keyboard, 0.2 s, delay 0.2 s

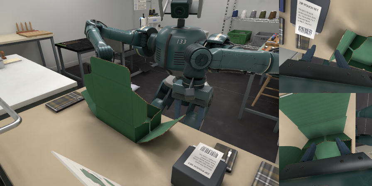R -150 418 760, 1 100 0, 67 0 74, 66. L 156 355 489, -1 100 0, -83 0 56, 63. Base. Camera 501, -1 47 88, 100 1 0

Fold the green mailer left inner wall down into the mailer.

L> a2 f18 w2 e1 j1
